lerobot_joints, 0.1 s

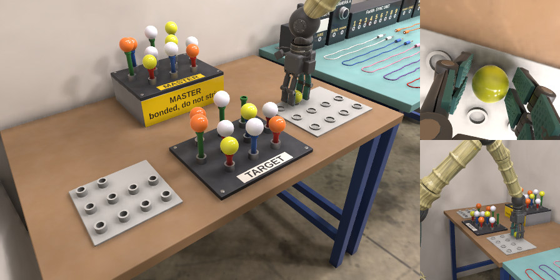R joints 146 25 -6 112 -32 -34 24, 656 -432 27, 0 0 -100, -29 -96 0, 54. Torso joints 508. Camera 257 476 514, 54 -63 -56, -78 -63 -4
{"j1.pos": 146.2, "j2.pos": 25.5, "j3.pos": -6.3, "j4.pos": 111.8, "j5.pos": -31.7, "j6.pos": -33.9, "j7.pos": 23.8, "grip.pos": 48, "t1.pos": 508.5}

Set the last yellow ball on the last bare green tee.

{"j1.pos": 146.2, "j2.pos": 25.5, "j3.pos": -6.3, "j4.pos": 111.8, "j5.pos": -31.7, "j6.pos": -34.0, "j7.pos": 23.8, "grip.pos": 28, "t1.pos": 508.5}
